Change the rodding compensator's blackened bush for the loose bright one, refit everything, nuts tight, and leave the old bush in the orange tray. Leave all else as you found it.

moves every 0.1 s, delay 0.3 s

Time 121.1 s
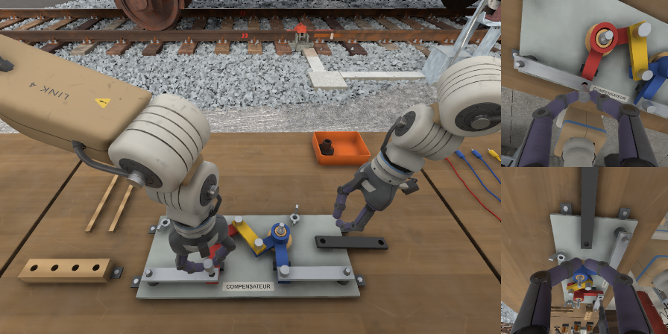C545 R546610318471596498504500400004t500487645i500508644e608523288 L479614296500600500593500538013t500514645i500485646e432520299 E500545

R501498498
R505498498t500490500
R509499498500500501500
R514499498
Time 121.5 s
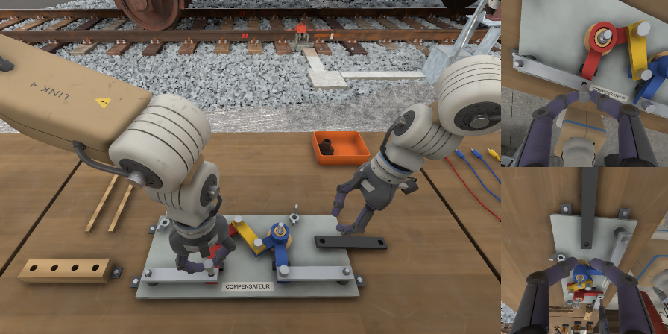C545 R546610318471596498504500400031t500475646i500523647e608523288 L479614296500600500593500538013t500514645i500485646e431520299 E500545

R518500498500500502500
R519507499
R519517498500499501500
R516530498501499501500
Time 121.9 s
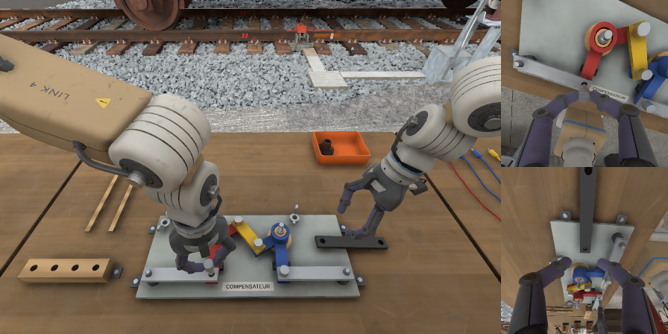C545 R552610318469595498504500400039t500472646i500528647e613524285 L479614296500600500593500538013t500514645i500485646e431520299 E500545

R512541499
R508540499
R504530498500500500500
R502521498
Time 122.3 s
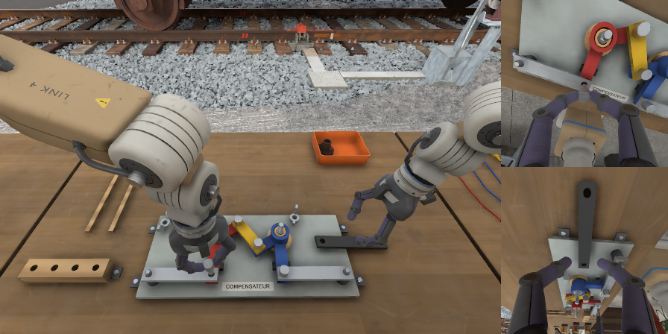C545 R559622318468595498505500400040t500471646i500528647e616531284 L479614296500600500593500538013t500514645i500485646e431520299 E500545

R500516499
R499509499
hold
hold
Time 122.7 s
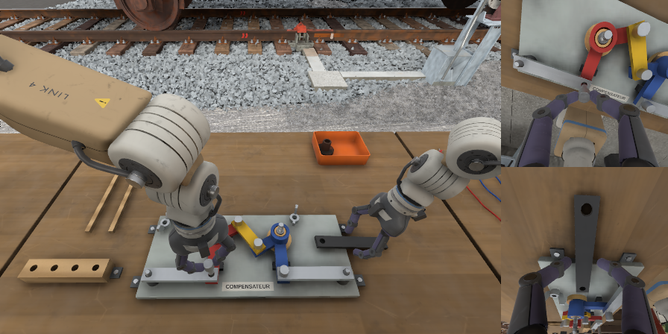C545 R560633318467595498505500400040t500471646i500528647e616538285 L479614296500600500593500538013t500514645i500485646e431520299 E500545

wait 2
Rt500508500i500491500
Rt500512500i500488500
Rt500512500i500488500
Rt500503499i500494498
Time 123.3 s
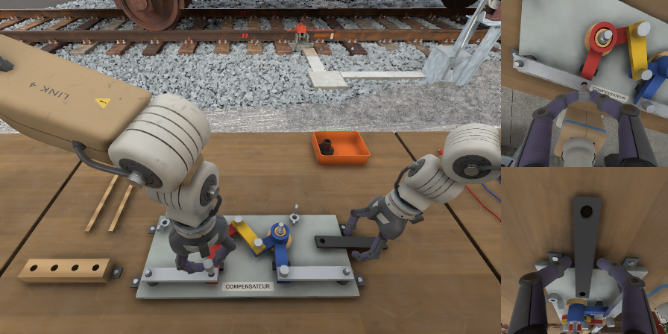C545 R560634318467595498505500400039t500472646i500528647e616538285 L479614296500600500593500538013t500514645i500485646e431520299 E500545

Rt500510495i500483492
Rt500518491i500471485
R499498499t500520491i500470485
R499497499t500521490i500470484
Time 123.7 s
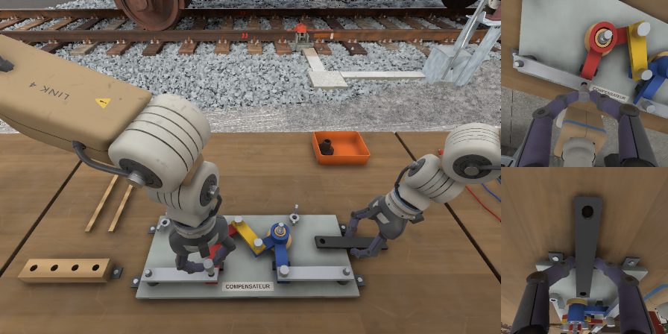C545 R560634318467595498505500400024t500479646i500520647e616538285 L479614296500600500593500538013t500514645i500485646e431520299 E500545

R499495499t500523490i500468484
R499492499e500494502
R499490499e500493501
R499490499e501494501
R500490499e501496500
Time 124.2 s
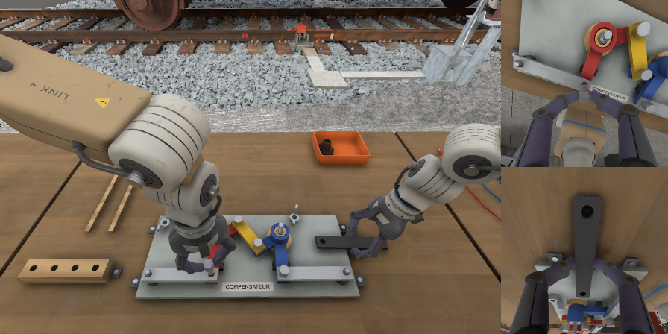C545 R560634318468595498505500400022t500480645i500519646e616538285 L479614296500600500593500538013t500514645i500485646e431520299 E500545

R499492499e500496501
R499495499
hold
hold
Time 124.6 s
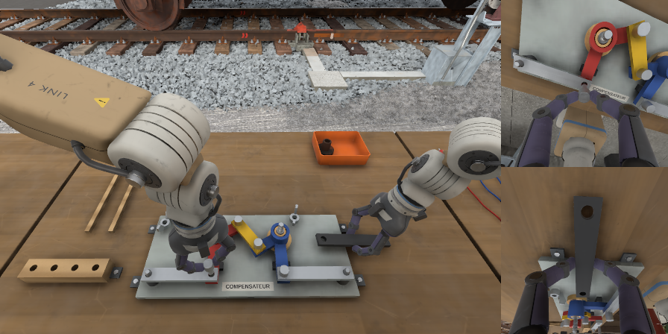C545 R560630318467595498505500400021t500481645i500519646e616536284 L478614296500600500593500538013t500514645i500485646e431520299 E500545

R494494499
R488488499
R482482499500501499500
R477477500500501498500
